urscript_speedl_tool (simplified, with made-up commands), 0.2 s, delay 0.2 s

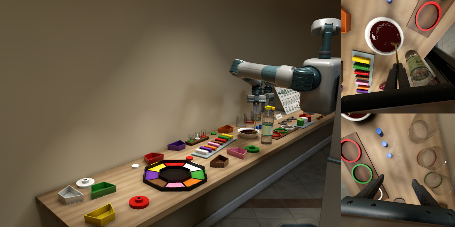R 771 642 2425, 0 100 0, -25 0 97, 94. L 597 604 2104, -7 94 -34, 98 0 -21, 6. Base. Camera 764, 0 26 97, 100 1 0

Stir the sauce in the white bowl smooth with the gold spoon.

right: speedl(in_tool([0.000, 0.000, 0.000, 0.00, 0.00, 0.00]), a=5)
right: rq_move(67)
left: speedl(in_tool([0.137, -0.026, -0.052, 0.00, 0.00, 0.00]), a=5)
left: rq_move(255)
set_base([0.000, 0.000, 0.00])
